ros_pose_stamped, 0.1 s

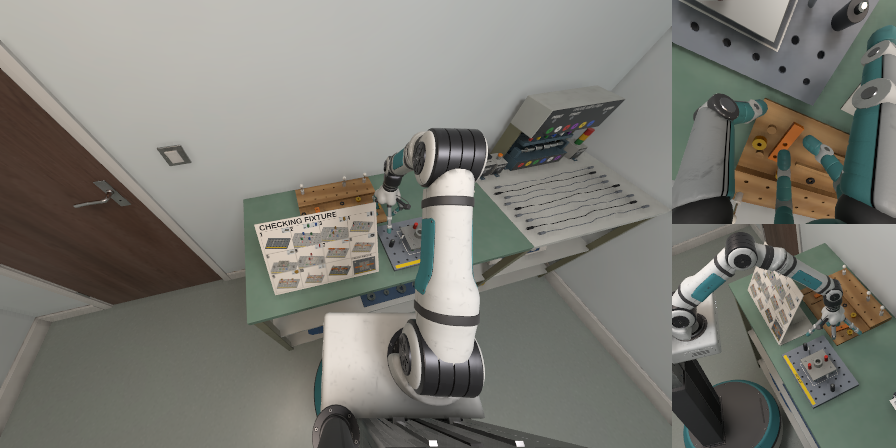R 651 -22 84, 1 1 -100, 24 97 1, 58, tips 0 -45 147, 113 -37 129, 19 27 147, -20 27 147, -112 -37 130. Base. Camera 16 187 861, 59 0 -81, 0 -100 0
pose: {position: {x: 0.6509, y: -0.0223, z: 0.0843}, orientation: {x: 0.122, y: 0.993, z: 0.004, w: 0.002}}
gripper: {position: 0.0580}
thumb: {thumb_x: 0.0000, thumb_y: -0.0446, thumb_z: 0.1469}
index: {index_x: 0.1128, index_y: -0.0367, index_z: 0.1292}
middle: {middle_x: 0.0194, middle_y: 0.0270, middle_z: 0.1470}
ring: {ring_x: -0.0196, ring_y: 0.0269, ring_z: 0.1471}
little: {little_x: -0.1124, little_y: -0.0369, little_z: 0.1295}
base: {forward: 0.0000, left: 0.0000, turn_left: 0.000}

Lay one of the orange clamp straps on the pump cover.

pose: {position: {x: 0.6699, y: -0.0025, z: 0.0733}, orientation: {x: 0.048, y: 0.999, z: 0.004, w: 0.002}}
gripper: {position: 0.0424}
thumb: {thumb_x: 0.0000, thumb_y: -0.0336, thumb_z: 0.1469}
index: {index_x: 0.1133, index_y: -0.0369, index_z: 0.1291}
middle: {middle_x: 0.0164, middle_y: 0.0220, middle_z: 0.1470}
ring: {ring_x: -0.0156, ring_y: 0.0219, ring_z: 0.1471}
little: {little_x: -0.1124, little_y: -0.0371, little_z: 0.1294}
